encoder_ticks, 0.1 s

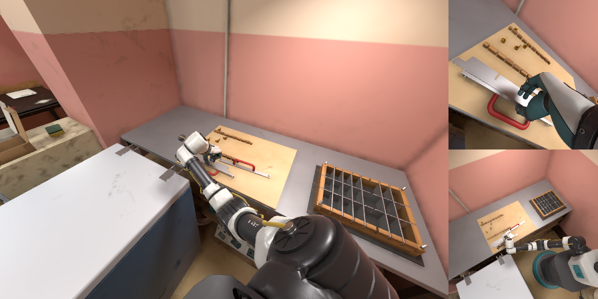R joints 33 16 75 -21 -93 65, 533 -452 51, 0 0 -100, 24 -97 0, 19, tips 15 30 124, 24 64 125, 6 64 125, -10 40 66, -22 39 59. Torso joints 358. Base. Head -45 38. Camera 67 -66 630, 53 -56 -64, -71 -70 2
2425,2232,2906,1814,986,2792,19,15,30,124,24,64,125,6,64,125,-10,40,66,-22,39,59,358,0,0,2048,1530,2482

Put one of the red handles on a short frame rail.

2420,2227,2902,1809,999,2795,20,15,30,124,24,64,125,6,64,125,-10,41,66,-21,39,59,358,0,0,2048,1531,2482
